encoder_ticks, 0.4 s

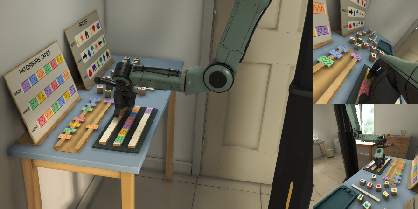R joints -9 8 81 -38 -78 92, 593 -37 823, 16 2 -99, 26 -96 2, 27, tips 22 24 129, 22 88 130, 8 52 86, -13 49 76. Torso joints 772. Base. Camera -183 1212 1565, 40 -81 -43, -89 -45 3
1940,2137,2971,1617,1155,3090,27,22,24,129,22,88,130,8,52,86,-13,49,76,772,0,0,2048

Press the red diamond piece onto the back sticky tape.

1953,2153,2947,1605,1150,3077,27,22,24,128,22,87,130,8,52,89,-13,49,79,772,0,0,2048
